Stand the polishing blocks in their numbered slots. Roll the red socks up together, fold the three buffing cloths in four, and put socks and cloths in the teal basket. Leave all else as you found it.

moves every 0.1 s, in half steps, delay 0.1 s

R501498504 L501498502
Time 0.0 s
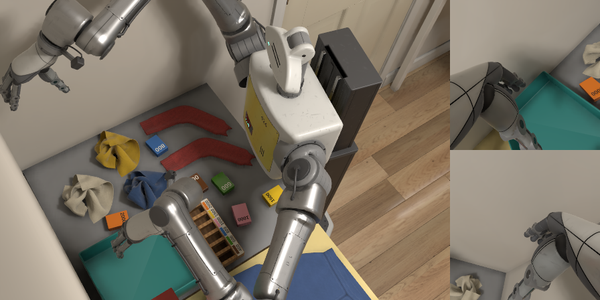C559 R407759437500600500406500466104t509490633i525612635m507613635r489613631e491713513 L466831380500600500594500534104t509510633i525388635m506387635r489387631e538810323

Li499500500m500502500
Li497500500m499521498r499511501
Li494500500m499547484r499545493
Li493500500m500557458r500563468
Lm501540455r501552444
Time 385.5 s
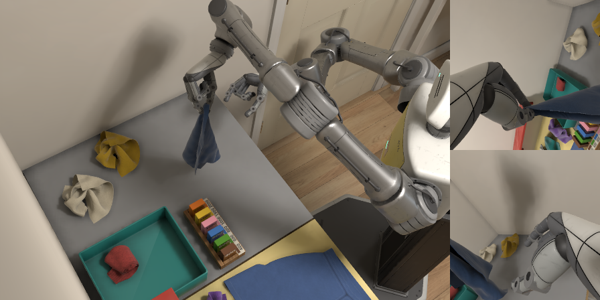C559 R530831489441542431424500565042t512511634i516591636m506547580r489543571e620851573 L503789455516571431594510532000t517458633i518443634m507452568r489453560e563745423

Lt501486495
Lt501486495
Lt501486495
Lt501486495
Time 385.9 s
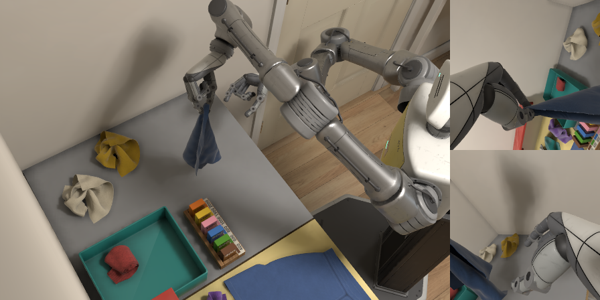C559 R530831489441542431424500565042t512511634i516591636m506547580r489543571e620851573 L503789455516571431594510532000t517458633i518443634m507452568r489453560e563745423

Lt501486495
Lt501486495
Lt501486495
Lt501486495
Lt501486495
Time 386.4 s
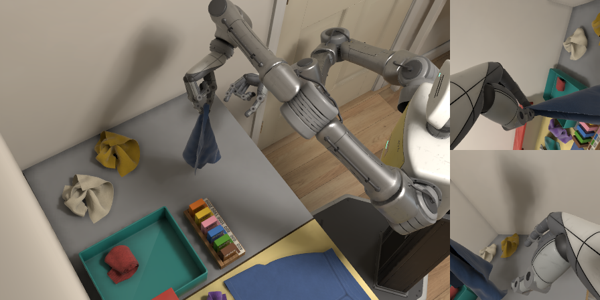C559 R530831489441542431424500565042t512511634i516591636m506547580r489543571e620851573 L503789455516571431594510532000t517458633i518443634m507452568r489453560e563745423

Lt501486495
R500500494501502502500i500499500 Lt501486495
R495504485499506503500t501503500i500496500 Lt501486495
R491508473497510505500t501507500i500493500 Lt501486495
R485510463494516508500t502509500i500490500e468540448 Lt501486495
R481514456492520509500t501508500i500496500e463546434 Lt501486495
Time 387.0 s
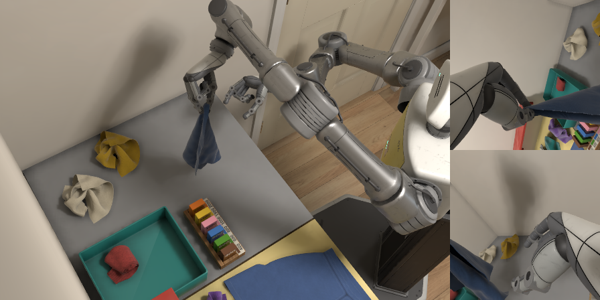C559 R529831487438540433426499567037t512514634i516587636m506547580r489543571e618854569 L503789455516571431594510532000t517458633i518443634m507452568r489453560e563745423

R480514452491520510500t499496500e464548425 Lt501486495
R482514451491522511500t500502499i501492498m500500499r500500499e468548422 Lt501486495
R482516451493522511500t500499500i500497500m500501500r500501500 Lt501486495
R480516452493522511500t501504500r500500501 Lt501486495
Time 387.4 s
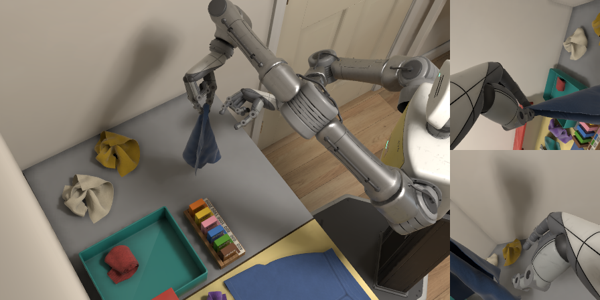C559 R524834479426532440437499577031t513517634i517581635m507547580r489543571e610863555 L503789455516571431594510532000t517458633i518443634m507452568r489453560e563745423

R480514452493522511500t500505500i500496500r501500500 Lt501486495
R483514455492520509500t500502500i499501500m500500501r500499500e478524429 Lt501486495
R486510465494516506500t500501500i499501500e483514449 Lt501486495
R490506476496510506500 Lt501486495
